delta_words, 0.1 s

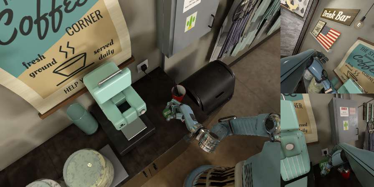R 59 927 370, -74 67 7, -3 -14 99, 18, tips 17 58 128, 16 116 127, 7 69 77, -10 63 59, -22 63 51. L -4 447 -79, -8 37 93, 99 -7 12, 108, tips 16 -23 126, 25 -155 127, 7 -155 127, -11 -156 122, -28 -156 103. Camera 1190, -8 88 46, 100 9 0

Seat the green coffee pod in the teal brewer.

R left 10 up 51 near 14 cw 2 close 15t500507499i500491499m501499496r500501500l501500500 L right 0
